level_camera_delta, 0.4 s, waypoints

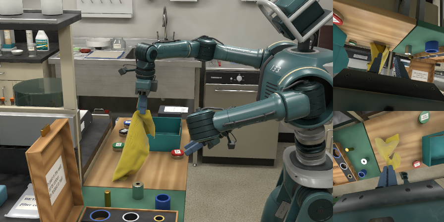R -81 503 1459, -7 100 0, 10 1 99, 2. L 81 635 1414, -80 60 4, -5 -1 -100, 35. Base. Camera 760, 0 33 94, 100 -1 0

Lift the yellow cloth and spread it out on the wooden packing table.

R500500499500500500498 L500506508501496504500 B500500500
